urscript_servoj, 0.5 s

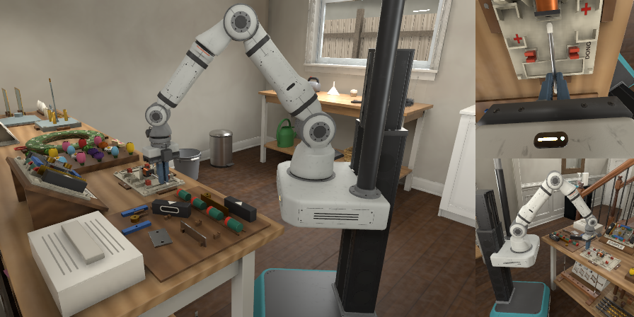R joints -6 33 109 0 38 -129, 563 53 31, 0 0 -100, -70 -71 0, 7. Torso joints 406. Base. Camera 257 1040 459, 5 -94 -33, -100 -6 0
servoj([-0.1059, 0.5739, 1.9048, -0.0002, 0.6661, -2.2567])
rq_move(240)
set_torso([0.406])
set_base([0.000, 0.000, 0.0000])

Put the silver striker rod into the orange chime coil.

servoj([-0.0892, 0.5859, 1.8785, 0.0001, 0.6801, -2.2734])
rq_move(255)
set_base([0.000, 0.000, -0.0001])
